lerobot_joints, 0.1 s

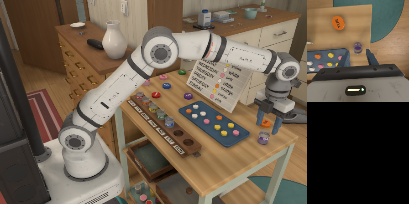R joints 32 38 69 0 73 -32, 607 -337 72, 0 0 -100, 0 -100 0, 51. Torso joints 319. Base. Camera -87 -713 627, 45 71 -54, 84 -54 -2
{"j1.pos": 31.7, "j2.pos": 38.2, "j3.pos": 68.6, "j4.pos": 0.0, "j5.pos": 73.1, "j6.pos": -32.0, "grip.pos": 46, "t1.pos": 318.5, "forward.pos": 0.0, "left.pos": 0.0, "turn_left.pos": 0.0}

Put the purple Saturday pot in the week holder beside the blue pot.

{"j1.pos": 31.7, "j2.pos": 38.3, "j3.pos": 69.6, "j4.pos": 0.0, "j5.pos": 72.0, "j6.pos": -31.9, "grip.pos": 46, "t1.pos": 318.5, "forward.pos": 0.1, "left.pos": 0.0, "turn_left.pos": 0.0}
